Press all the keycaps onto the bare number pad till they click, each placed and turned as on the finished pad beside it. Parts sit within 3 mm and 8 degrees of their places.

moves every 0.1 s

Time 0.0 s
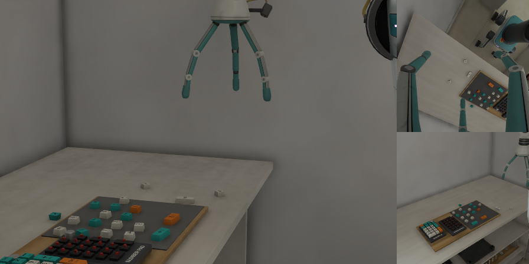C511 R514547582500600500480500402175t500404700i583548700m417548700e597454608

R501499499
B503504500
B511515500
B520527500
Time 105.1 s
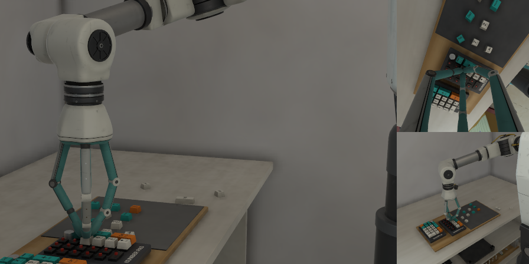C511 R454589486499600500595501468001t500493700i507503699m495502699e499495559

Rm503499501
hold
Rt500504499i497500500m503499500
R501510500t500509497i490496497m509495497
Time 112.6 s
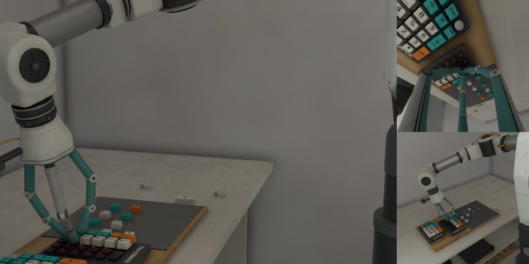C511 R449590487517594528476476594013t500486699i510506699m489506699e488490533

Rt500496500i503501500m496502500
Ri503502500
Rt500498500i503502500
Rt500498501i503502501m499501501
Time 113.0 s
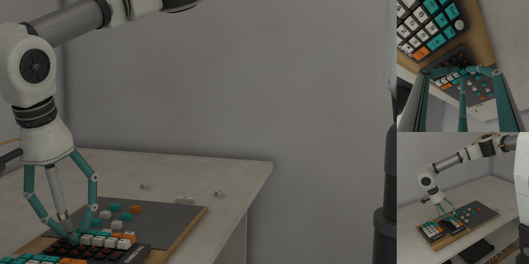C511 R449590487517594528476476594021t500483699i514508699m485508699e488490533

Rm499501501
Ri502501501
hold
Rm500501500
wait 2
R501493499
R501488500499500501500t500503500i497499500m502498500
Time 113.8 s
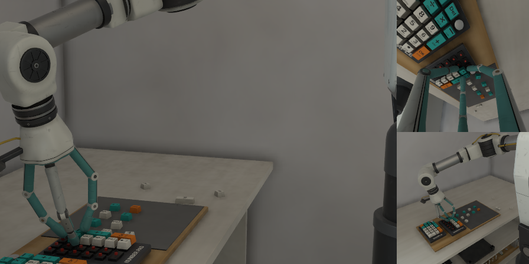C511 R449590487517594528476476594024t500481700i516509700m484510700e488490533

R502488502493500505500t500506500i495498500m504497500
R504492504485500509500i495497500m504497500
R506496507478500513500t500506500i496497500m504498500
R506498507476500514500t500506500i496497500m505498500
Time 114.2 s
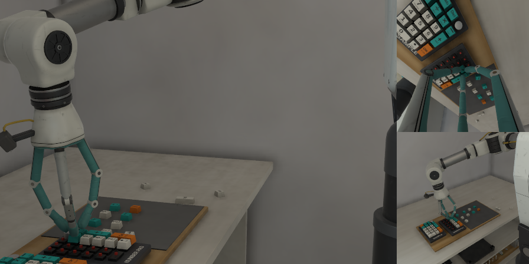C511 R449588488507599513478489597011t500489700i510506700m489506700e491488546

R505499505482500510500t500506500i495497500m504498500
R503501501490500506500t500506500i495498500m504497500
R501504499t500506500i495498500m504497500
R501508498i495497500m504497500
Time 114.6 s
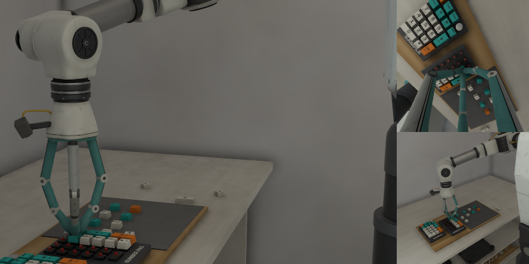C511 R449588488500600500478499598000t500495700i506504700m493504700e497490558

R501512498m505497500
R501517499t500506497i494495497m506496497
R501518499t500511495i488491494m513493494
Rt500516493i481488491m519489491
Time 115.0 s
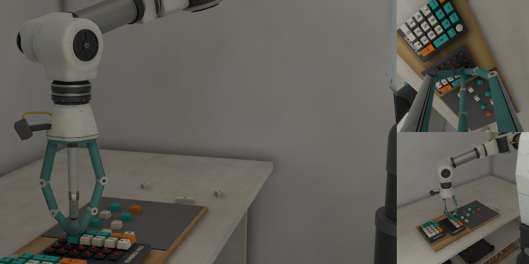C511 R449589487499600500478500598000t500497698i504505699m494504698e497490558

Ri482487492
Rt500514495
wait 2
R502503501
R502492503t500513495m517489493
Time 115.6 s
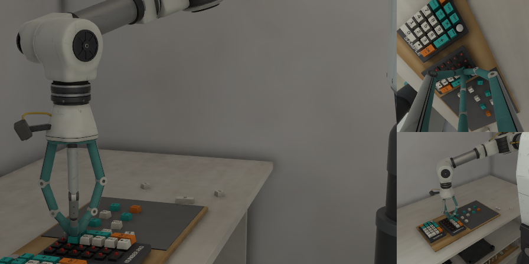C511 R449589487499600500478500598000t500498698i504505698m495504698e497491558

R503490515500502499500t500506498i490491496m511493496
R504491529500504500500t500494500i503500499m498501499
R505493543500506500500t500485501i512505501m490506501
R505497553500508500500t500485501i513506501m489507501
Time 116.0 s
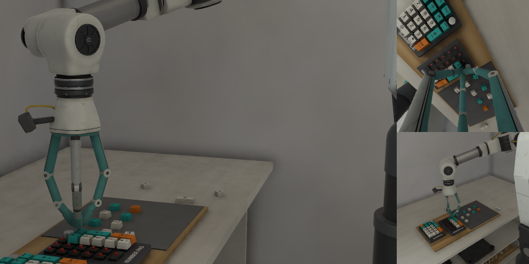C511 R450587495500600500481500598004t500491699i507505698m492504698e500489564

R505498558500509500500i510505501
R505500558500509500500t500497500
R506509551500508500500
R505518541501506500500
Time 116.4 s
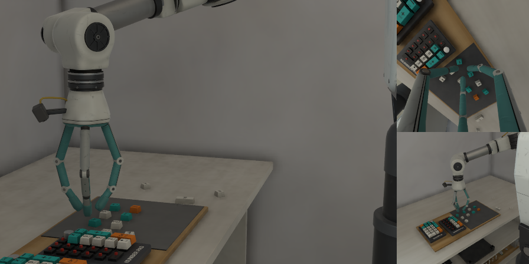C511 R451588513500600500491500600025t500481700i517510699m484510700e509488576

R503518526501504500500
hold
hold
hold
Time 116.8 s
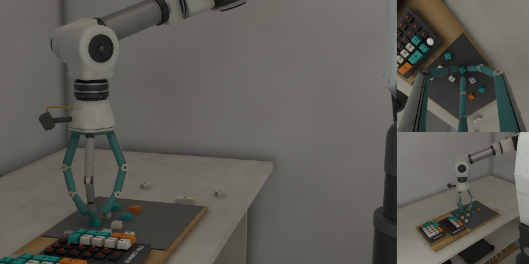C511 R452592520500600500494500600025t500481700i517510699m483510700e512490579

hold
R501499499
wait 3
R501503499
R501508498499499499500
R502509498
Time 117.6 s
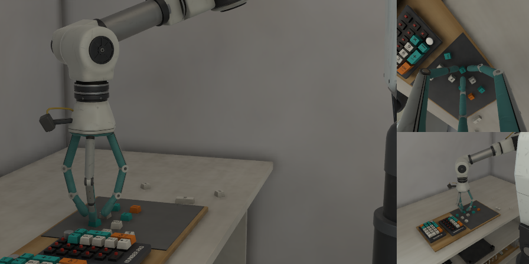C511 R452593520500600500494500600025t500481700i517510699m483510700e512490578

R501507498
R501504499
hold
R501500499
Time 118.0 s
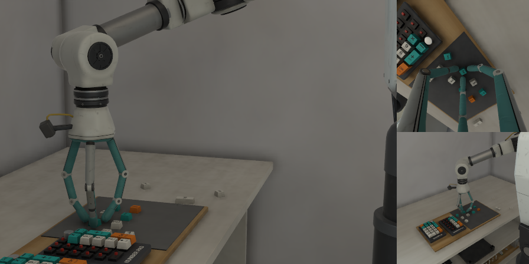C511 R452596520501600500494500600025t500481700i517510699m483510700e512492578

Rt500503500i498499500m503498500
Rt500506500i496498500m505497500
hold
Rt500504500i496498500m503498500
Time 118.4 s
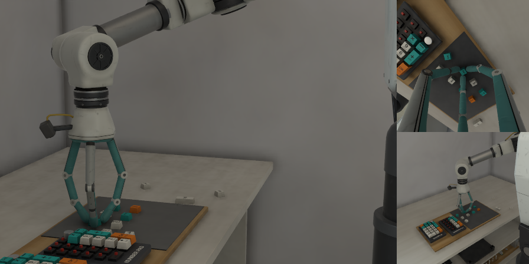C511 R452596520501600500494501600017t500485700i514508699m487508700e512492578

Rt500503499i497498499m505497498
Rt500505498i495497498m507495497
hold
Rt500506498i495497498
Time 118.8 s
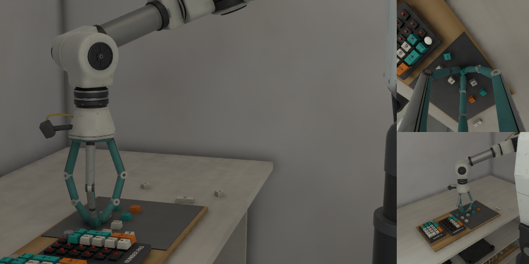C511 R452596520501600500494501600014t500486699i512507699m488508699e512492578

Rt500505499i496498499m506495498
hold
hold
R501487499
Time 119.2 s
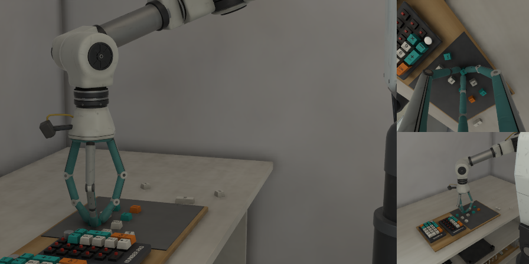C511 R452596520501600500494501600014t500487700i512507699m488508700e512492578

R500476496e498487502
R494470480500497496500
R488474460499494492500
R481483439499491487500
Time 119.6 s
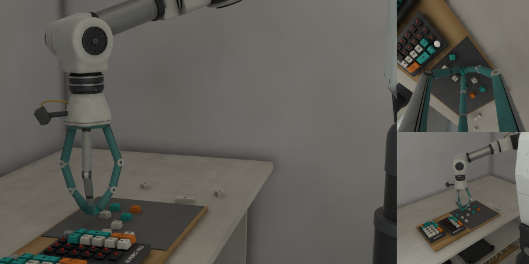C511 R451588515504600499491501600014t500487700i512507699m488508700e508488575

R477491428498489485500
R479498430498490486500i496499499m505494498
R483502441498491488500
R491502462
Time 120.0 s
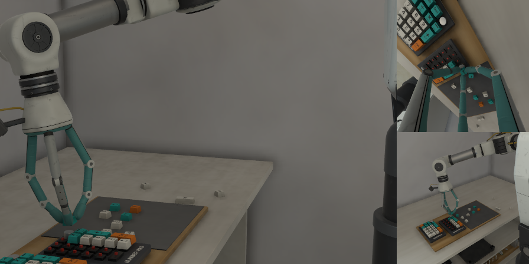C511 R445587494520598499481505598014t500487700i511507699m488507700e494492552

R496501480
hold
hold
hold
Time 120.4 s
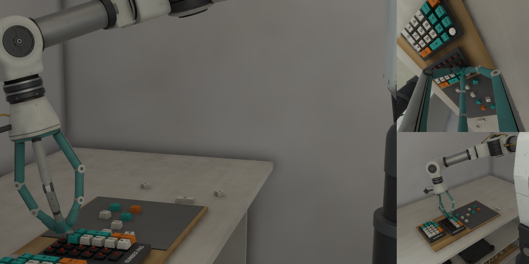C511 R444587489523597498479507597014t500487700i511507699m487507700e492493547

hold
R501499499500500500500
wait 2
R501503497503497502500
R502507495506495505500
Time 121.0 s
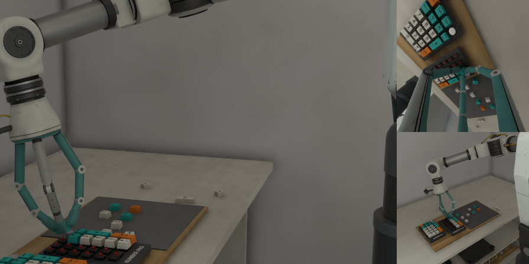C511 R444588489522598500477505597014t500487700i511507699m487507700e492493547

R502508495506495505500t500505498i498498499m507494497
R501507497
R501504499502499500500
R501502499501499498500t500504499m505496498
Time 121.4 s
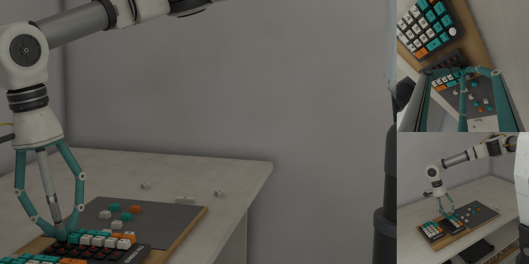C511 R444590489519598505474500596014t500487699i511507699m487507700e491493545

Rt500501500i499500500m502499500
Rt500499500i500501500m499500500
Rt500498500i501501500m499500500
Rt500497500i502501500m499500499
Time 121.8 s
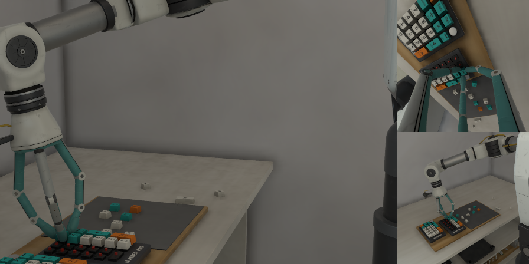C511 R444591489520598505473500596017t500485699i512507699m486508700e491493544

Rt500497500i503502500m498501499
Rt500497500i503502500m497502500
hold
hold
hold
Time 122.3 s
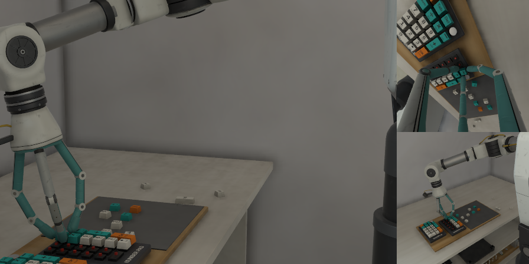C511 R444591489520598505473500596023t500482699i515509699m485510699e491493544

R501492499m498500500
R501487499500501501500t500503500i499499500m501498500
R502487500499503506500t500505500i494496501m504497500
R504491501498505511500i493495501m509495500
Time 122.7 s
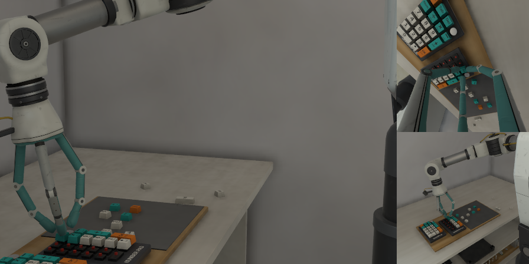C511 R444588489517598505475500597017t500486699i512507700m486508699e491491545

R506496502497507516500t500505500i497498500m504498500
R507499502496507517500t500505500i497498500m504497500
R506500500497505513500t500504499i495497498m504498498
R504501499498503507500t500501500i498499500m502499500
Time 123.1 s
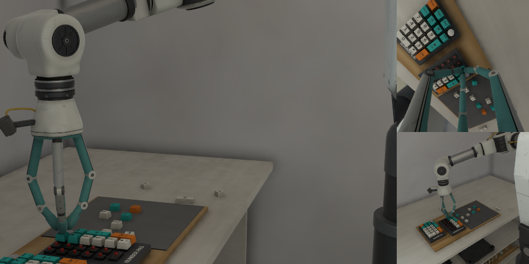C511 R444588489501600500481500598004t500491699i507504699m493504699e495489556

R501502498t500504499i496498498m504498498
R500503498t500508498i492495497m509495497
Rt500501500i498499500m501499500
R501501499500499500500t500497501i502501502m498501502
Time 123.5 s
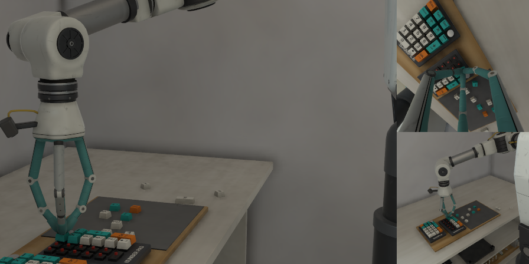C511 R444589489500600500482500598000t500493699i505503699m494503698e496490557

R501500499500495500500t500497501i503502501
R501499499500491500500
R501500500500487500500
R501500500500486500500m498501500
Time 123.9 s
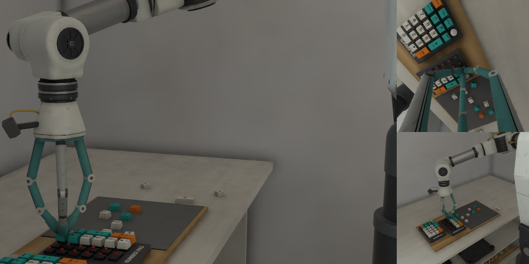C511 R444589489500600500473500596004t500491699i507504699m493503699e496490557

R501500500500489500500
R501499499m498502501
R501496499m498502501
R501493499t500497500i504502501m495503501
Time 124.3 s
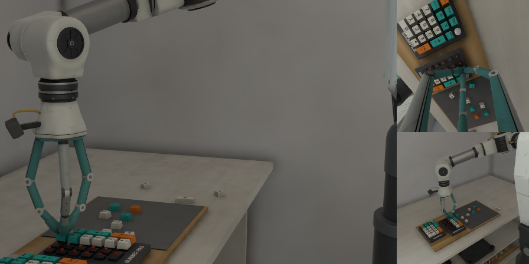C511 R444588489500600500465500594006t500491700i508505699m492505700e496490557

R501492499t500496500m494503500
Rt500498500i502501500m498501500
Rt500494500i505503500m496502500
R500498499t500494500i506503500m496502500
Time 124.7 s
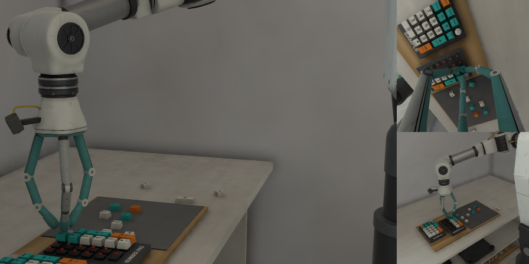C511 R445587489500600500465500594017t500485700i513507700m487508700e496489557

Rt500494500
hold
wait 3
Rt500505500i495497500m505497500
hold
